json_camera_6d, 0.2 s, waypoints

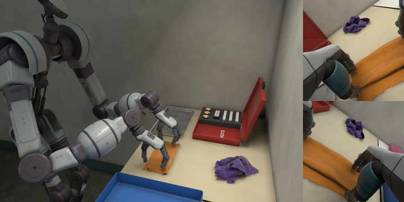R 13 294 1285, 0 92 38, 95 13 -29, 70, tips 21 13 153, 30 102 155, 6 104 155. L 92 217 1473, -1 92 39, -95 -14 30, 49, tips 22 -22 153, 30 -92 155, 6 -92 155. Base. Camera 802, 0 -92 -38
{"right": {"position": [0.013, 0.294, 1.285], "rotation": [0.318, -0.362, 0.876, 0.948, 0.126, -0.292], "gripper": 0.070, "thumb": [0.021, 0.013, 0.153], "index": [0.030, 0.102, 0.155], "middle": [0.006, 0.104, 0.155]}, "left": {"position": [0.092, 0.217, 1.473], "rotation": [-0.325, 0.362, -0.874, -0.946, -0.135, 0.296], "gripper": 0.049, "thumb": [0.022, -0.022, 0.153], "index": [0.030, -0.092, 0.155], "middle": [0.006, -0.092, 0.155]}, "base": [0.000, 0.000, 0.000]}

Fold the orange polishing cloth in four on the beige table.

{"right": {"position": [0.027, 0.294, 1.279], "rotation": [0.319, -0.356, 0.878, 0.948, 0.131, -0.291], "gripper": 0.043, "thumb": [0.021, 0.028, 0.153], "index": [0.030, 0.091, 0.155], "middle": [0.006, 0.093, 0.155]}, "left": {"position": [0.103, 0.216, 1.467], "rotation": [-0.325, 0.361, -0.874, -0.946, -0.138, 0.295], "gripper": 0.040, "thumb": [0.022, -0.027, 0.153], "index": [0.030, -0.088, 0.155], "middle": [0.006, -0.088, 0.155]}, "base": [0.001, 0.000, 0.000]}
